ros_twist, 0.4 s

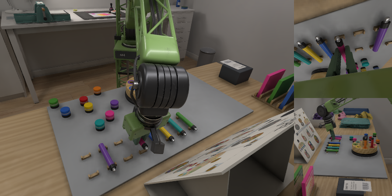R 1025 88 33, -25 -16 -95, 55 -83 0, 14. Base. Camera 1386 93 442, -82 3 -57, -1 100 6

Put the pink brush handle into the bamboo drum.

twist: {linear: {x: -0.121, y: -0.043, z: 0.079}, angular: {x: 0.44, y: -0.43, z: 0.13}}
gripper: {position: 0.000}
cmd_vel: {linear: {x: 0.000, y: 0.000}, angular: {z: 0.000}}
